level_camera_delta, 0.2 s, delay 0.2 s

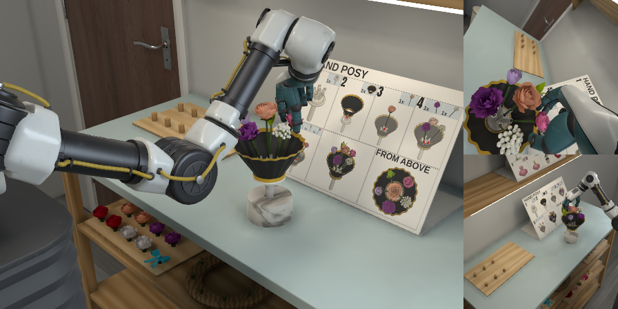R 101 482 1131, 7 100 6, -21 -4 98, 41, tips 15 19 124, 24 75 126, 6 75 125, -10 40 67, -22 39 59. Base. Camera 702, -2 44 90, 100 5 0

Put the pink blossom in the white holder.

R510442499507514498499i500499500m500500500r500500500l500500500
